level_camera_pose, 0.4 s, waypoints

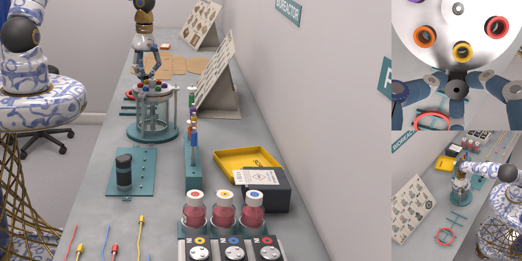R -166 473 1526, -1 100 -1, -100 -1 8, 24, tips 0 -20 147, 17 10 147, -18 10 147. Base. Camera 668, 1 41 91, 100 -3 0
R459618632499600499400499508024t500500500i500500500m500500500 B500500500

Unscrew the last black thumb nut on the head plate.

R459619632499600499400499501006t500513494i485491492m515492492
